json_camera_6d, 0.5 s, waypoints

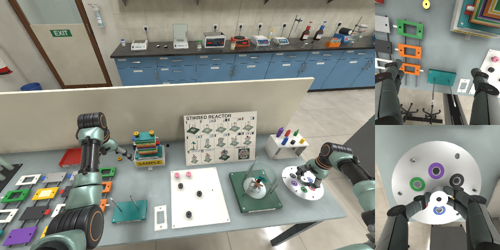R 583 276 770, 0 72 70, -18 -69 70, 20, tips 0 -19 144, 12 18 146, -12 20 146. L -332 164 699, 0 74 68, 98 -15 16, 126, tips 0 75 145, 12 -74 147, -12 -74 147. Base. Head -12 42. Camera 795, 0 -74 -67
{"right": {"position": [0.583, 0.276, 0.770], "rotation": [-0.983, 0.125, -0.132, -0.182, -0.686, 0.705], "gripper": 0.020, "thumb": [0.000, -0.019, 0.144], "index": [0.012, 0.018, 0.146], "middle": [-0.012, 0.020, 0.146]}, "left": {"position": [-0.332, 0.164, 0.699], "rotation": [-0.215, -0.661, 0.719, 0.977, -0.146, 0.157], "gripper": 0.126, "thumb": [0.000, 0.075, 0.145], "index": [0.012, -0.074, 0.147], "middle": [-0.012, -0.074, 0.147]}, "base": [0.000, 0.000, 0.000], "head": [-0.216, 0.737]}

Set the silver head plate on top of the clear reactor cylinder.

{"right": {"position": [0.468, 0.119, 0.718], "rotation": [-0.915, -0.267, 0.304, 0.404, -0.641, 0.652], "gripper": 0.005, "thumb": [0.000, 0.008, 0.130], "index": [0.012, -0.004, 0.136], "middle": [-0.012, -0.004, 0.136]}, "left": {"position": [-0.333, 0.164, 0.699], "rotation": [-0.215, -0.661, 0.719, 0.977, -0.147, 0.157], "gripper": 0.126, "thumb": [0.000, 0.075, 0.145], "index": [0.012, -0.074, 0.147], "middle": [-0.012, -0.074, 0.147]}, "base": [0.000, 0.000, 0.000], "head": [-0.216, 0.737]}
